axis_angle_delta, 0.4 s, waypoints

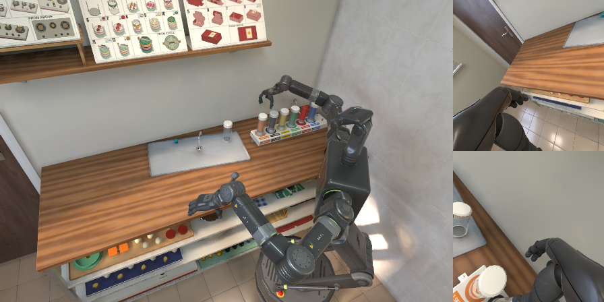R 456 -605 1074, 0 0 -100, 87 -50 0, 70, tips 15 4 124, 24 89 125, 6 89 125, -10 40 66, -22 39 59. L 510 338 1110, 0 0 -100, -100 0 0, 96, tips 15 12 123, 21 -106 124, 4 -106 125, -13 -107 122, -28 -104 102. Base. Camera 267 958 2064, 20 -71 -68, -95 -31 4

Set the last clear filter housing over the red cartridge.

right position: 12.7 9.3 -2.1; rotation: -0.02 -0.05 -1.00 6.5; gripper: 7.0; thumb: 0.0 0.0 0.0; index: 0.0 0.0 0.0; middle: 0.0 0.0 0.0; little: 0.0 0.0 0.0
left position: 0.1 0.0 -0.1; rotation: -0.91 0.41 -0.09 0.1
base: 0.0 0.0 0.0
